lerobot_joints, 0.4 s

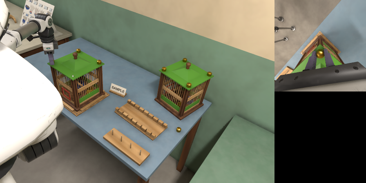R joints -83 103 101 59 73 88 -121, 626 534 248, 0 0 -100, 55 83 0, 25. Torso joints 676. Base. Camera 100 -441 889, 63 46 -63, 63 -77 7
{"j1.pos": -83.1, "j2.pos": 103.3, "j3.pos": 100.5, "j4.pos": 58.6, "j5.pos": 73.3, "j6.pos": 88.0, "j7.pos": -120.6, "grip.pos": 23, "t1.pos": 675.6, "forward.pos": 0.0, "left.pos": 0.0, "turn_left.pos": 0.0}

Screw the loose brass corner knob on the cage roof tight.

{"j1.pos": -83.3, "j2.pos": 101.7, "j3.pos": 97.6, "j4.pos": 58.7, "j5.pos": 76.1, "j6.pos": 89.5, "j7.pos": -68.5, "grip.pos": 14, "t1.pos": 675.6, "forward.pos": 0.0, "left.pos": 0.0, "turn_left.pos": 0.0}
